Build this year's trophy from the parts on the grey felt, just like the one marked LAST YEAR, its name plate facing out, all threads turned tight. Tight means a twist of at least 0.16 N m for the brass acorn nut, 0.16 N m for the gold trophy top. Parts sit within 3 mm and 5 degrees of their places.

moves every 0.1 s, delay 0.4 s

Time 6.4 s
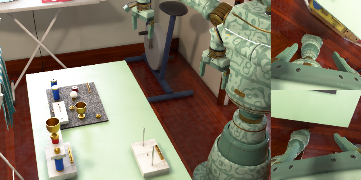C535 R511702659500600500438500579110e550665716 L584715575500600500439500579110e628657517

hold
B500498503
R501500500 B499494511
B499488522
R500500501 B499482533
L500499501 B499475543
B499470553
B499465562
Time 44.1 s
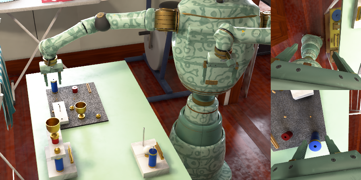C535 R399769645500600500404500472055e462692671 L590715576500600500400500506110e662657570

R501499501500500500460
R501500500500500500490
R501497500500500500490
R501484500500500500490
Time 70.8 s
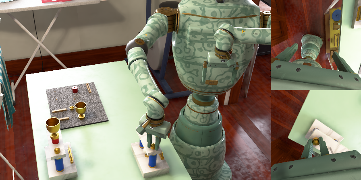C535 R519750512500600500411500546021e504681581 L590715575500600500400500506110e662657570

R499495499499543500500
R499496499499521500512
R500496499499486500500
R500496499499456500500
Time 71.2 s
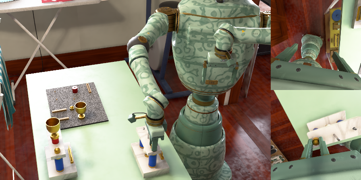C535 R519751512500600500492500600021e505677580 L590715576500600500400500506110e662657570

R501500501500440501500
R500500501500437501500
R500500502501437501500e499506501
R500500501500438500500
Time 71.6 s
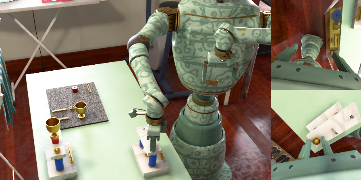C535 R519750512500600500511500599033e505676580 L590715576500600500400500506110e662657570

R501500501500438500500
R500501501500437500500
R500500501500438501500
R500500501500438501500e499504500
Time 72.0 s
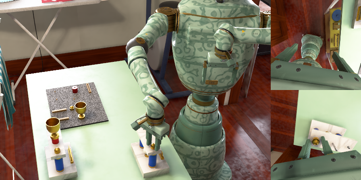C535 R519750512499600500423500563033e504679581 L590715576500600500400500506110e662657570

R501499501500438500500
R500499501500437500500
R500500501500438500500
R500500501500438500500
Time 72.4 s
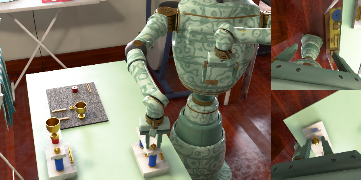C535 R519750512500600500402500479033e503683581 L590715576500600500400500506110e662657570

R500500501500437500500e501504500
R500500501500437501500
R500499500499438501500
R501500500500438500500
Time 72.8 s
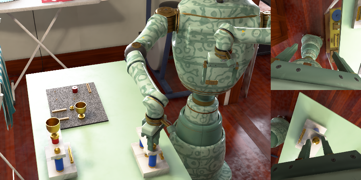C535 R519750512500600500445500416033e502686582 L590715576500600500400500506110e662657570

R500500500500438500500
R500500500500437500500
R500500501500437500500e499503501
R501499501500438500500
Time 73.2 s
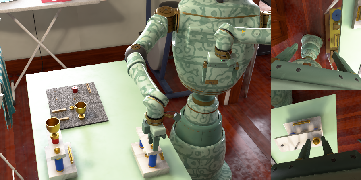C535 R519750512500600500542500409033e503688582 L590715576500600500400500506110e662657570

R500499500499438500500
R500499500500442499500
R500500501500462500500
hold
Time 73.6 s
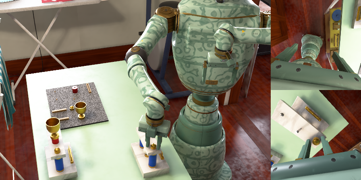C535 R519750512499600500597501477033e503690582 L590715576500600500400500506110e662657570

R500500500500498500500
hold
hold
R500499501500525500467
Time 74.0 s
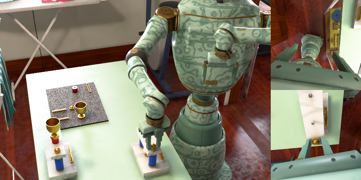C535 R519750512499600500591501542033e504692582 L590715576500600500400500506110e662657570

R500499501500550500500
R500499501500562500500e498492500
R499499501500562500500
R499499501500562501500
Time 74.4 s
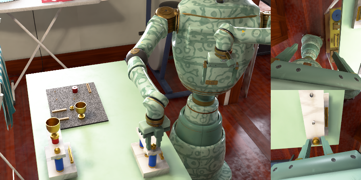C535 R519750512500600500592500540033e504693582 L590715576500600500400500506110e662657570

R499499501500563501500
R499498501500563500500
R499498501500562500500e499492499
R499498501500562500500
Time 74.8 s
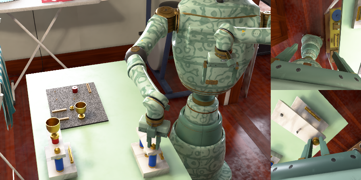C535 R519750512500600500594500466022e503690582 L590715576500600500400500506110e662657571

R499498501500562500500
R499498501501563500500
R499498501501563500500e502491498
R499498501500562501500
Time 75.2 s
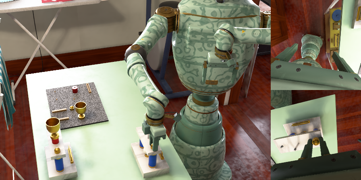C535 R519750512500600500521500402022e503688582 L590715575500600500400500506110e662657570

R499498502500562501500
R499498502500563500500
R499498501500563500500
R499498501500562500500e503491498
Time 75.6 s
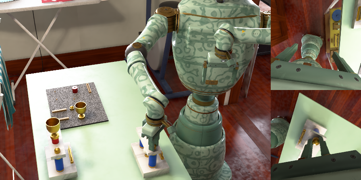C535 R519750512500600500436500423022e503686581 L590715576500600500400500506110e662657570

R499497501500562499500
R499497501500562499500
R500497501500562500500
R500497500500563500500e504490498
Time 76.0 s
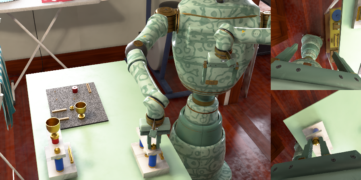C535 R519750512500600500400500502022e503683581 L590715576500600500400500506110e662657570

R500497500500563500500
R499497500500562500500
R499497499499559500500
R499497499499543500500
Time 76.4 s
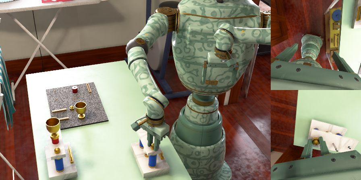C535 R519750512500600500439500579022e504680581 L590715576500600500400500506110e662657570

R499497499499521500511
R500497499499486501500
R501498500500455501500e500503500
R501500501500440500500
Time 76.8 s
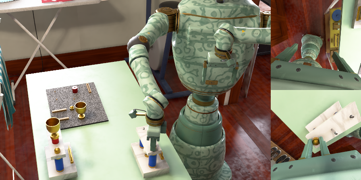C535 R519751512500600501512499599022e505677580 L590715576500600500400500506110e662657570

R500500501500438500500
R500501502500438500500
R501500501500438500500e499504500
R501500501500437501500
